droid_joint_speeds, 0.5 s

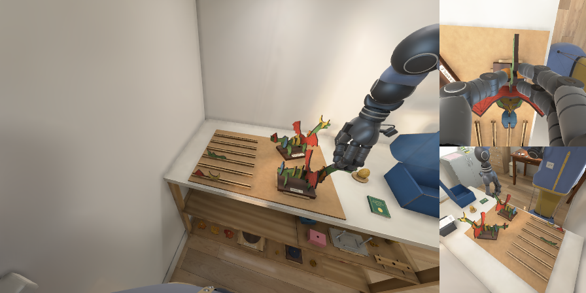R joints 139 45 -133 121 -69 29 -21, 630 -291 187, -5 2 -100, -100 0 5, 14, tips 0 -19 176, 15 18 178, -15 17 178. Torso joints 574. Base. Camera 137 18 580, 73 23 -64, 29 -96 -1

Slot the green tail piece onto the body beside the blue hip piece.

[0.01, -0.25, 0.17, -0.09, 0.04, 0.19, 0.21, 0.91, 0.000, 0.000, 0.000, 0.000, 0.000, 0.000, 0.000, 0.000, 0.000, -0.002, 0.000, 0.000, 0.000]
